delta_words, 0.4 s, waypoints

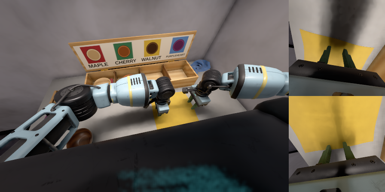R 288 513 292, 0 100 0, -19 0 98, 38. L 81 510 246, 1 100 0, -19 0 98, 38. Base. Head -12 55. Camera 550, 0 82 57, 100 0 0

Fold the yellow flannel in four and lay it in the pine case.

R right 6 down 25 near 5 tipaway 0 L left 4 down 27 away 6 B500500500
